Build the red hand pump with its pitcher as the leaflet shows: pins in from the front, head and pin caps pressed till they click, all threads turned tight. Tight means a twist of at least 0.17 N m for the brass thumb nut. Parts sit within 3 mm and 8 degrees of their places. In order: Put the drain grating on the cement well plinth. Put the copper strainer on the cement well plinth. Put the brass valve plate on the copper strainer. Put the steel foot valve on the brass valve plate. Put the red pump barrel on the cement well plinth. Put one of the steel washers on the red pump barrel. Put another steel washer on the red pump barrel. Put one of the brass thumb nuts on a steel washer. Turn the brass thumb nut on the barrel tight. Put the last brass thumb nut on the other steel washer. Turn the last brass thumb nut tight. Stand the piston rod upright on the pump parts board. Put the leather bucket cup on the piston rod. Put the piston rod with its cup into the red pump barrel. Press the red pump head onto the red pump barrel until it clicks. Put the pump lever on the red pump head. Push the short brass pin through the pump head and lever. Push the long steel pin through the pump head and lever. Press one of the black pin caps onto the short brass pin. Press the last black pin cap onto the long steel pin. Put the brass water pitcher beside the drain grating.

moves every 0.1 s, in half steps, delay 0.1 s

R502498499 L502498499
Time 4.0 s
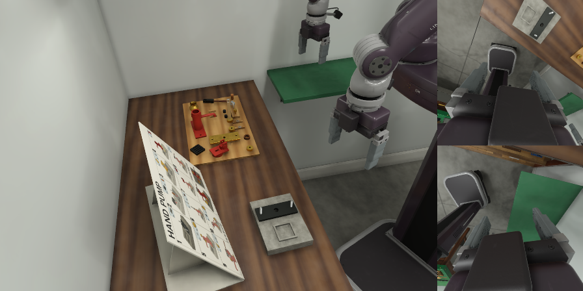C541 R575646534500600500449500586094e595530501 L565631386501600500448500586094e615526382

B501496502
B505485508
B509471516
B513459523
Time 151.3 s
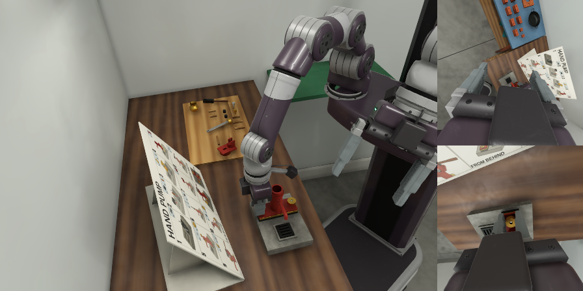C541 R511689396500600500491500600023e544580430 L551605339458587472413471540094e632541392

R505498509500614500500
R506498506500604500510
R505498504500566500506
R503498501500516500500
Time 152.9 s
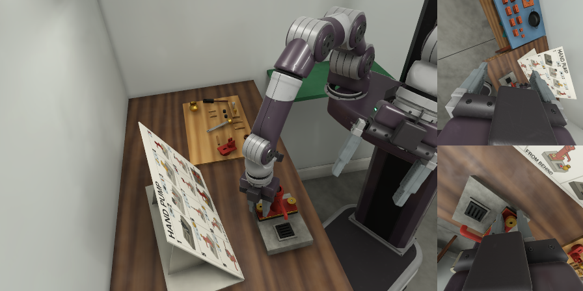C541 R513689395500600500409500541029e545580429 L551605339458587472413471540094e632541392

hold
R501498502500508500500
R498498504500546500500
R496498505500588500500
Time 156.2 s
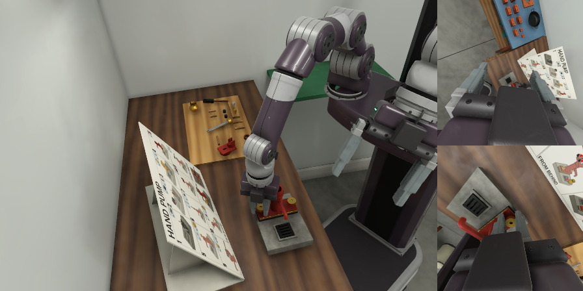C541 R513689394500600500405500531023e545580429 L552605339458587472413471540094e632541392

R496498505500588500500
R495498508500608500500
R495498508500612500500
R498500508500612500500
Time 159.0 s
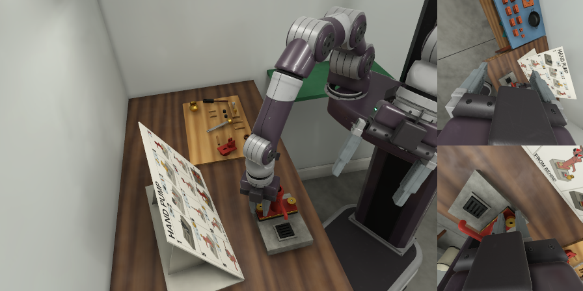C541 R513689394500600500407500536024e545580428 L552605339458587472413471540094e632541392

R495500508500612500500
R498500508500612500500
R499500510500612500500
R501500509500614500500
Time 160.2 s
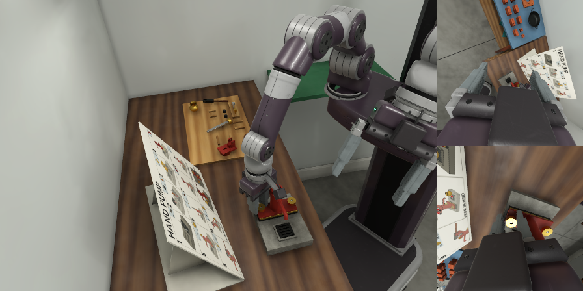C541 R512690398500600500574500567029e545579430 L551606339458587472413471540094e632541392

R498498497500412500500
R499500494500392500500
R499498494500388500500
R500498493500386500500
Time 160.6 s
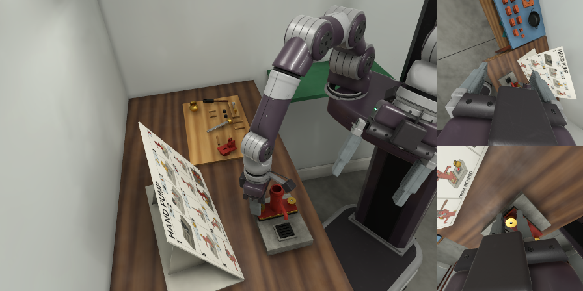C541 R511690397500600500529500596029e544580430 L552605339458587472413471540094e632541392

R503498493500386500500
R506498494500388500500
R506498494500388500500
R507498496500388500500
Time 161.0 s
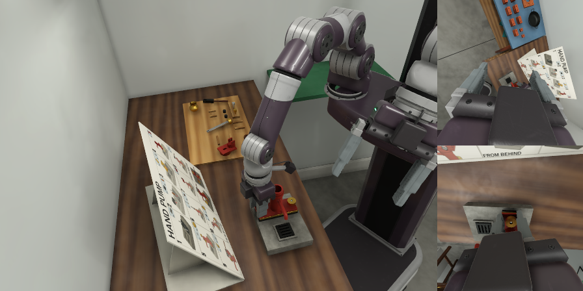C541 R512689395500600500448500586029e545580429 L551605339458587472413471540094e632541392

R508498498500396500471
R506498499500434500500
R503498501500476500500
hold
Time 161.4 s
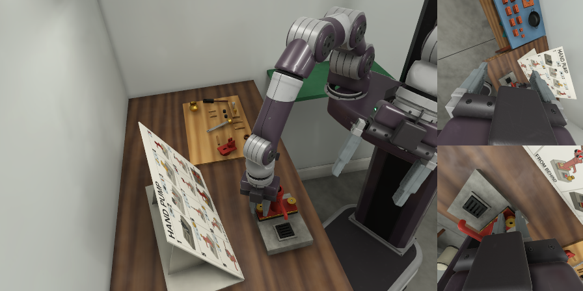C541 R513689394500600500406500535023e545580428 L551605339458587472413471540094e632541392

hold
hold
R498498504500546500500
R496498505500592500500
R494498506500612500500
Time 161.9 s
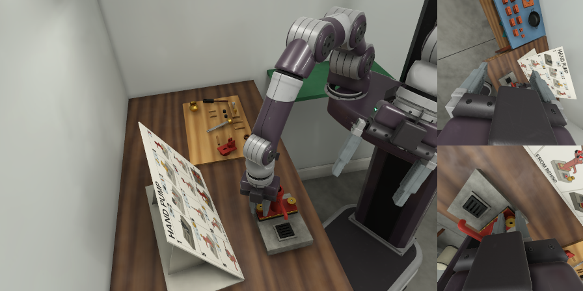C541 R513689394500600500410500543023e545580428 L552606339458587472413471540094e632541392

R495498508500612500500
R498498508500612500500
R499498510500612500500
R501498509500612500500
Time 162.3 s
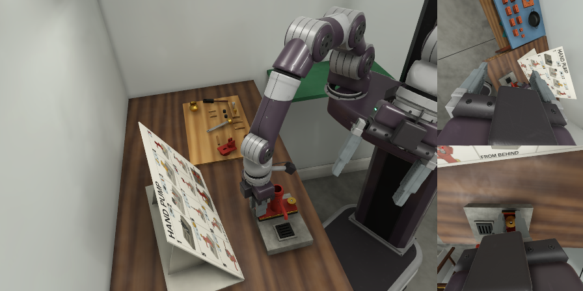C541 R511689396500600500471500596023e544580429 L552605339458587472413471540094e632541392

R502498508500612500500
R505498509500614500500
R506498506500606500510
R505498504500566500506
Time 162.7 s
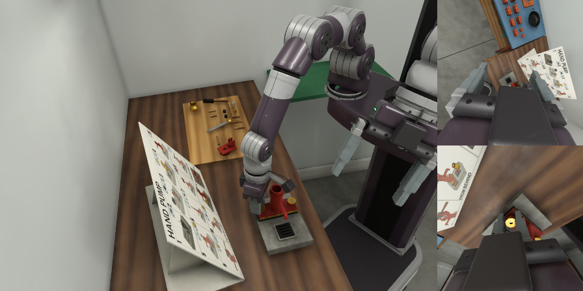C541 R512689397500600500542500591023e544580430 L551605339458587472413471540094e632541392

R502498503500524500500
R501498502
R500498500500492500500
R499500498500452500500
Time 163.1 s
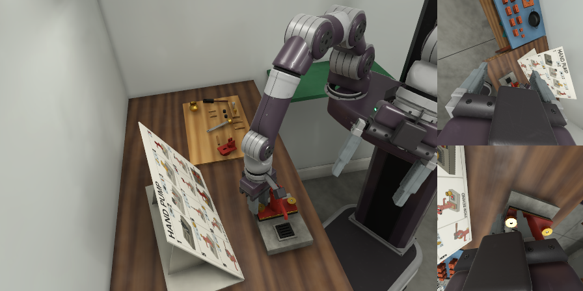C541 R512689398500600500575500567029e544579430 L551606339458587472413471540094e632541392

R498500497500410500500
R499498494500392500500
R500498493500388500500
R500498493500386500500
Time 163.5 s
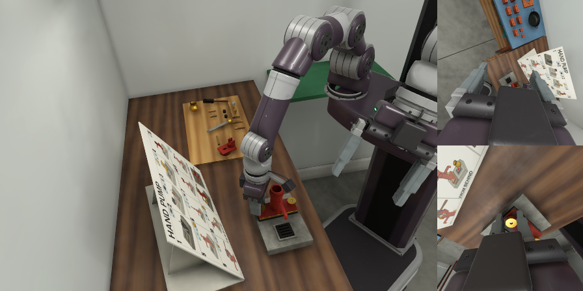C541 R511690397500600500529500596029e544580430 L551605339458587472413471540094e632541392

R503498493498388501500
R506498494498388501500
R506498494500388500500
R507498496500388500500
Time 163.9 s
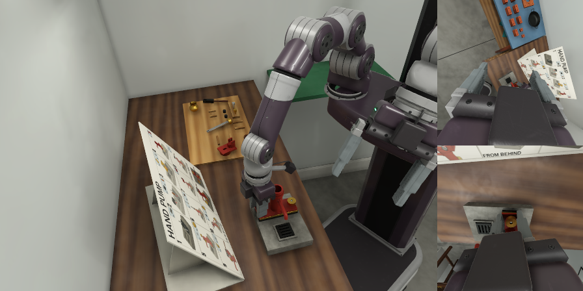C541 R512690395500600500448500586029e545580429 L551605339458587472413471540094e632541392

R508498498500396500471
R504498500500434500500
R503498501500476500500
hold
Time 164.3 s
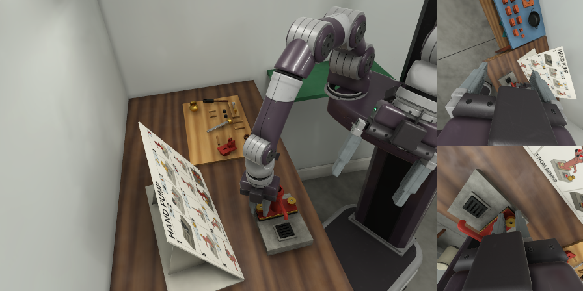C541 R513690394500600500405501532024e545580428 L551606339458587472413471540094e632541392

R501498502501508502500
R498498504501546502500
R496498505500588500500
R494498506500608500500
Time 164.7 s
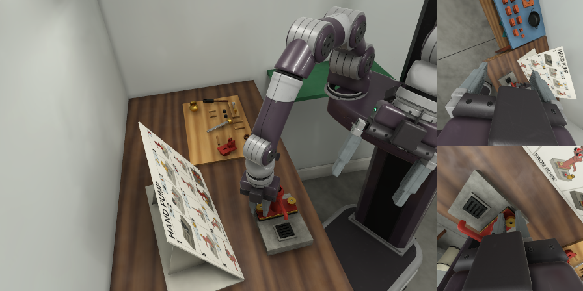C541 R513690394500600500407500537024e545580428 L551606339458587472413471540094e632541392

R495498508500612500500
R498498508500614500500
R499498510500614500500
R501498509500612500500
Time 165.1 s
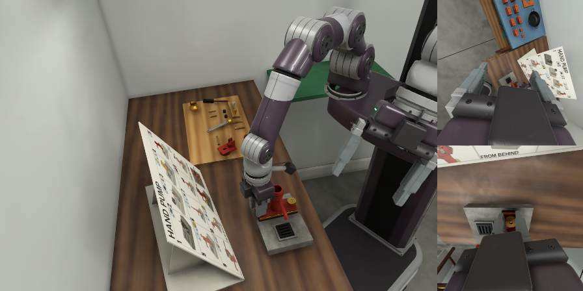C541 R511690396500600500471500596024e544580429 L552605339458587472413471540094e632541392

R502498508500612500500
R505498509500612500500
R504498507500604500510
R505498504500566500505
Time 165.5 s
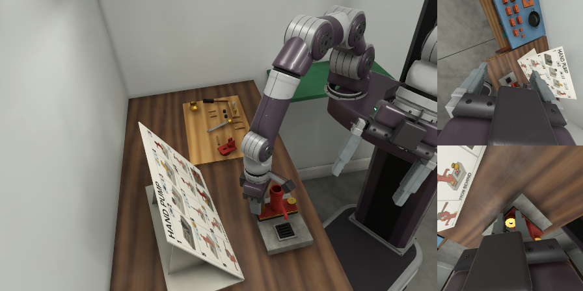C541 R512690398500600500552500586024e544580430 L551605339458587472413471540094e632541392

R504498502500524500500
hold
R500498500500492500500
R499498498500454500500
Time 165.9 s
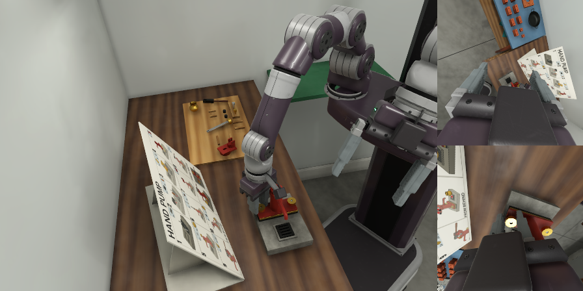C541 R512690398500600500574500567029e545579430 L551606339458587472413471540094e632541392

R498498497500412500500
R499498494500390500500
R499498494500386500500
R500498493500388500500
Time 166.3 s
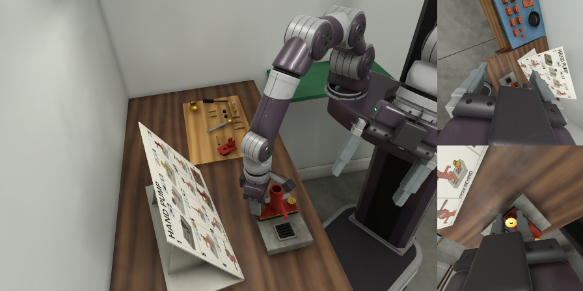C541 R512690397500600500529500596029e544580430 L551605339458587472413471540094e632541392

R503498493500388500500
R505498492500388500500
R506500494498388501500
R507500496498388501500
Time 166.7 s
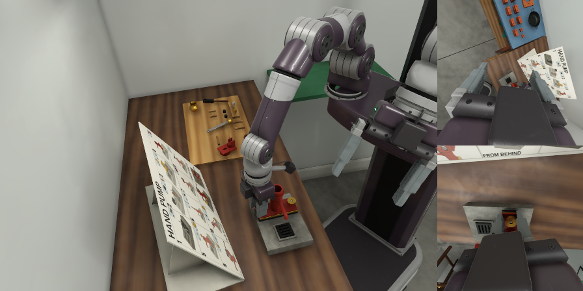C541 R512689395500600500448500586029e544580429 L551605339458587472413471540094e632541392

R508498498500394500471
R504498500500434500500
R503498501500476500500
hold
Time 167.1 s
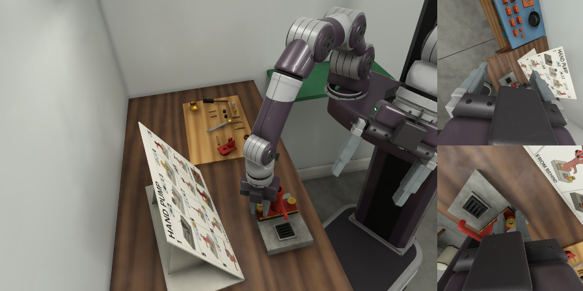C541 R513690394500600500405500532023e545580428 L552605339458587472413471540094e632541392

R501498502500508500500
R498498504500548500500
R496498505500590500500
R495498508500608500500
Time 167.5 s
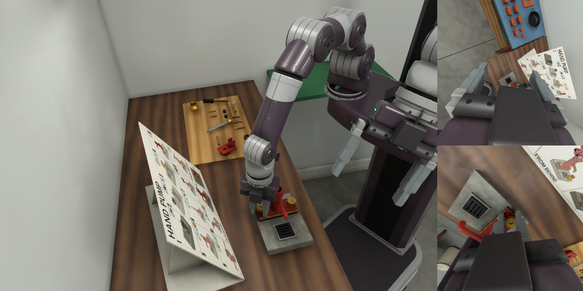C541 R513690394500600500410500544023e545580428 L551606339458587472413471540094e632541392

R496498509500612500500
R498498508500612500500
R501498509500612500500
R501498509500612500500
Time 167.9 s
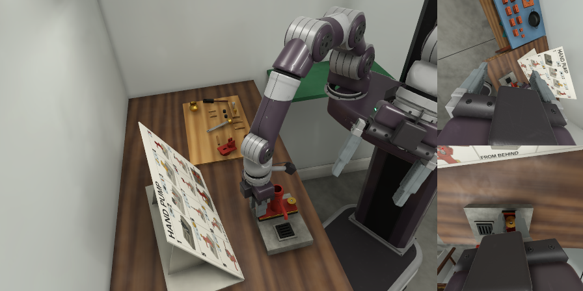C541 R511690396500600500471500596023e544580429 L551605339458587472413471540094e632541392

R503498510502612499500
R505498509500612500500
R507498508500606500510
R505498504500566500506
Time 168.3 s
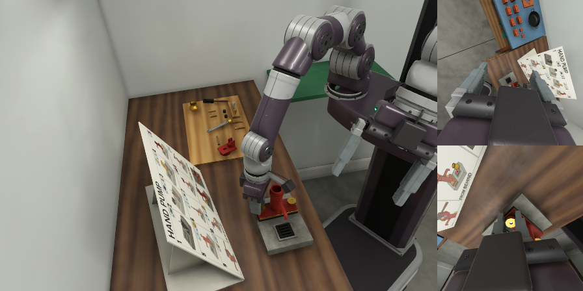C541 R512690398500600500551500586023e544580430 L551605339458587472413471540094e632541392

R503498501500524500500
hold
hold
hold
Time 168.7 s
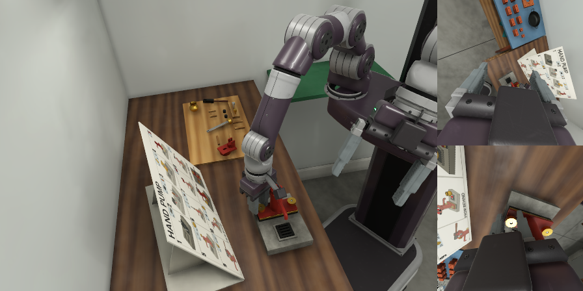C541 R512690398500600500574500567029e545579430 L551605339458587472413471540094e632541392

R499498498500454500500
R498498497500406500500
R499498494500388500500
R499498494500388500500
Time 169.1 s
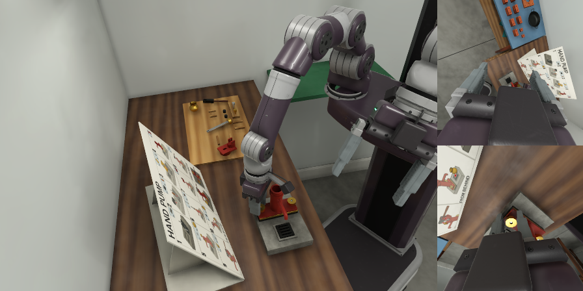C541 R512690397500600500539500592029e544580430 L552605339458587472413471540094e632541392

R500498493500388500500
R503498493500388500500
R506498494500388500500
R506500494500388500500
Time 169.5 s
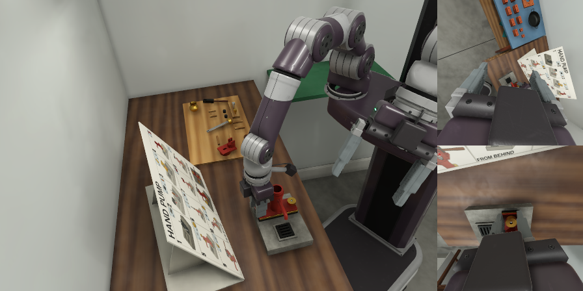C541 R512690395500600500458500591029e544580429 L551605339458587472413471540094e632541392

R507500496500388500500
R508498498500394500471
R504498500500434500500
R503498501500476500500
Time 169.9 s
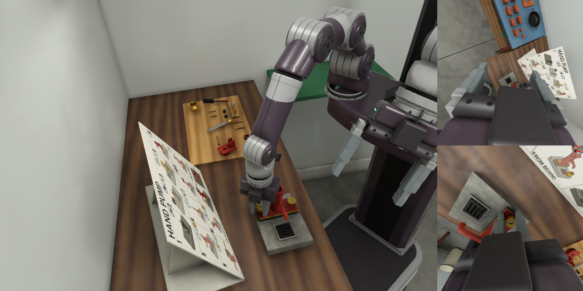C541 R513690394500600500406500535024e545581428 L551606339458587472413471540094e632541392

hold
R501498502500508500500
R498498504500548500500
R496498505500590500500
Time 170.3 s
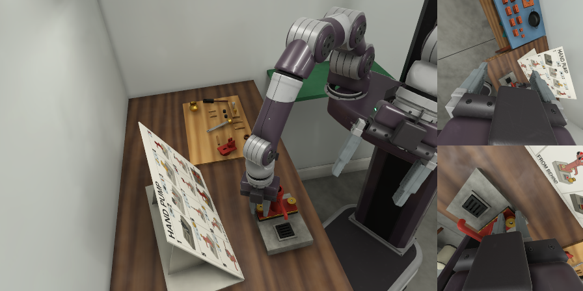C541 R513690394500600500405500533024e545581428 L551605339458587472413471540094e632541392

R495498508500608500500
R495498508500612500500
R498498508500612500500
R499498510500612500500
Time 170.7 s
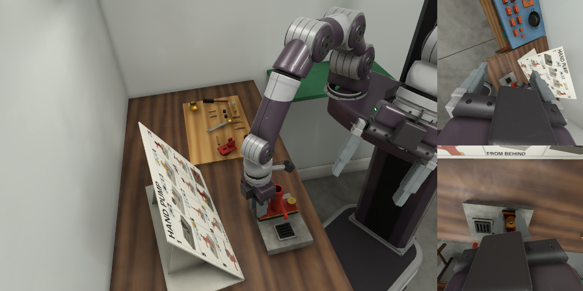C541 R512690395500600500452500588024e544581429 L551605339458587472413471540094e632541392

R501498509500612500500
R503498510500612500500
R505498509500612500500
R504498507500604500510
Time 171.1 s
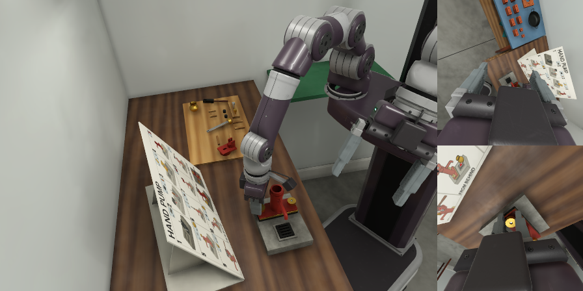C541 R511690397500600500533500595024e544580430 L551605339458587472413471540094e632541392

R505498504500566500505
R501498502500524500500
R501498502500504500500
hold
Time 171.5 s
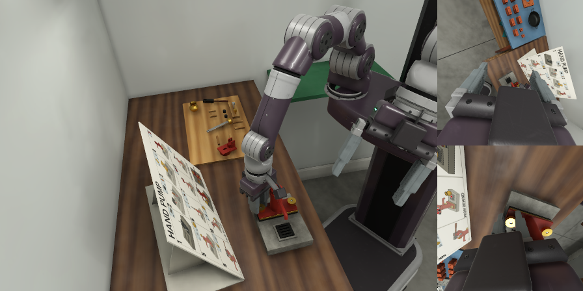C541 R512690398500600500574500567024e544579430 L552605339458587472413471540094e632541392

hold
R502498499500492500500
R499498498500454500500
R498498497500412500500
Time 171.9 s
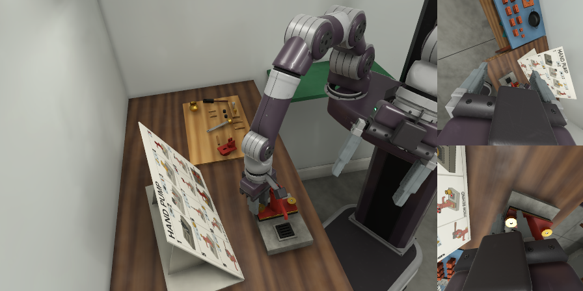C541 R512690398500600500570500571029e544579430 L552605339458587472413471540094e632541392

R499498494500390500500
R500498493500386500500
R500498493500388500500
R503498493500388500500
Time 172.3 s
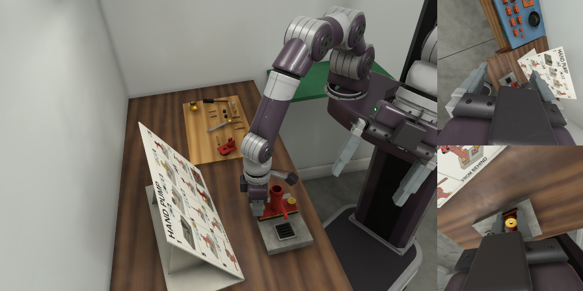C541 R511690397500600500508500600029e544580429 L551606339458587472413471540094e632541392

R503498493500388500500
R506498494498388501500
R507500496498388501500
R508500498500394500471
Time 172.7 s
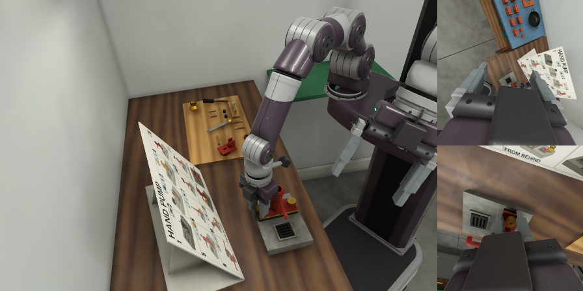C541 R512690395500600500424500566029e545580429 L551606339458587472413471540094e632541392

R504498500500434500500
R503498501500476500500
hold
R501498502500508500500
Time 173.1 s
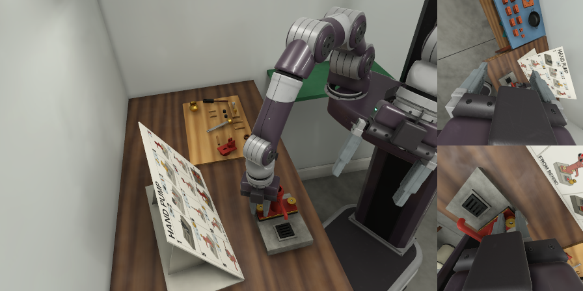C541 R513690394500600500405500530023e545581428 L552605338458587472413471540094e632541392

R498498504500548500500
R496498505500590500500
R495498508500608500500
R495498508500612500500
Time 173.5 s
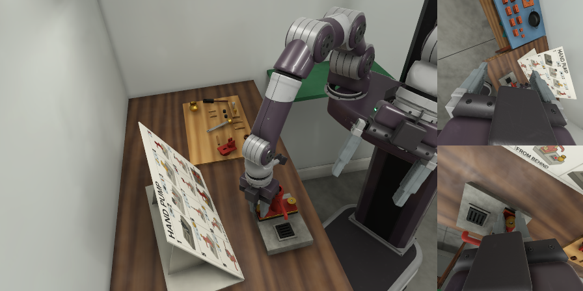C541 R512690395500600500427500568023e545581429 L551606339458587472413471540094e632541392

R498498508500612500500
R499498510500612500500
R501498509500612500500
R503498510500612500500
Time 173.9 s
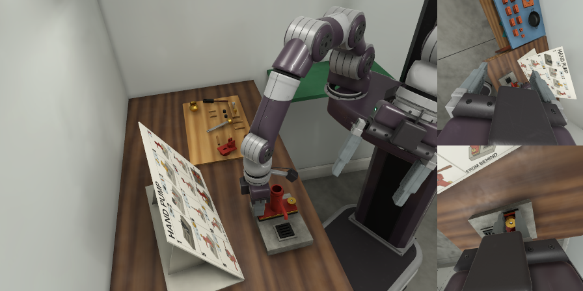C541 R511690396500600500502500600023e544580429 L551605339458587472413471540094e632541392

R505498509500612500500
R504498507500606500510
R505498504500566500506
R501498502500524500500
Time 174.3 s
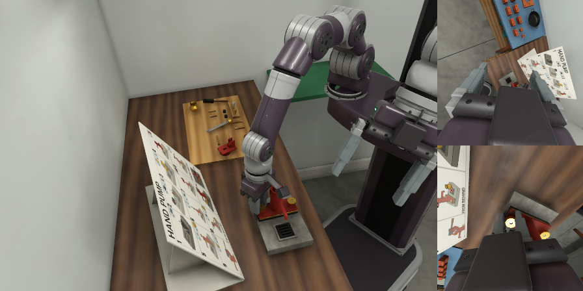C541 R512690398500600500567500574023e544580430 L551605339458587472413471540094e632541392

hold
hold
hold
R503498501500492500500
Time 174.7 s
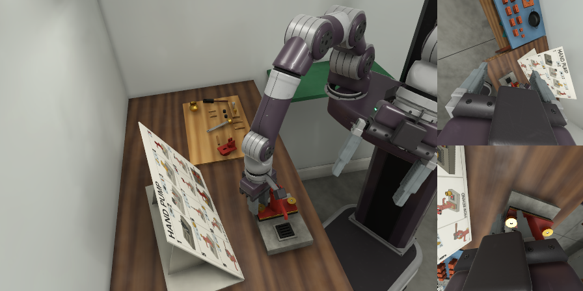C541 R512690398500600500574500567029e544579430 L552605339458587472413471540094e632541392

R502498499500454500500
R498498497500412500500
R497498495500390500500
R499498494500388500500
